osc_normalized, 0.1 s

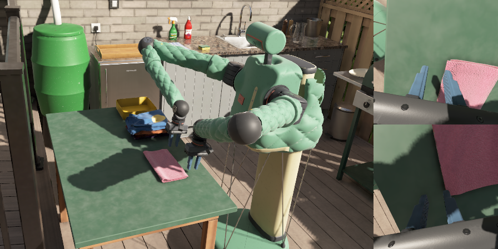R 485 -146 847, 16 0 -99, 99 0 16, 28. L 482 94 847, 16 0 -99, 99 0 16, 28. Base. Camera 1232 1521 1856, -40 -81 -44, -91 41 7

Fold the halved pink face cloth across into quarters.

[0.009, 0.004, 0.037, 0.008, 0.019, -0.001, 0.50, 0.012, -0.001, 0.036, -0.002, 0.021, 0.002, 0.48, 0.000, 0.000, 0.000]
